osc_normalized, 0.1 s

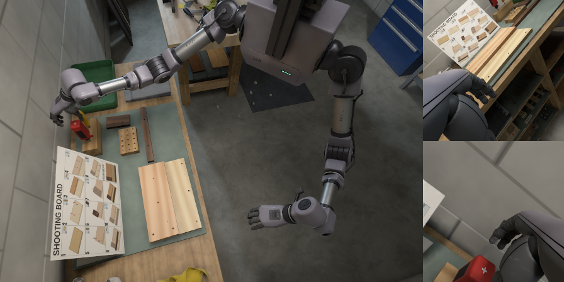R 619 -633 268, -1 0 -100, 74 -67 0, 67, tips 15 6 125, 24 87 126, 5 88 125, -14 88 122, -37 88 109. L 488 249 161, 0 0 -100, -47 88 0, 88, tips 15 5 124, 25 -98 126, 5 -98 125, -15 -99 122, -38 -94 107. Base. Camera 781 165 1109, -43 -25 -87, -54 84 2

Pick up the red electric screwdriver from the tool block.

[-0.003, 0.000, -0.028, 0.000, 0.000, 0.000, -0.39, 0.000, 0.000, 0.000, 0.000, 0.000, 0.000, 0.000, 0.000, 0.000, 0.000, 0.000, 0.000, 0.000, 0.000, 0.000, 0.000, 0.000, 0.000, 0.000, 0.000, 0.000, -0.84, 0.000, 0.000, 0.000, 0.000, 0.000, 0.000, 0.000, 0.000, 0.000, 0.000, 0.000, 0.000, 0.000, 0.000, 0.000, 0.000, 0.000, 0.000]
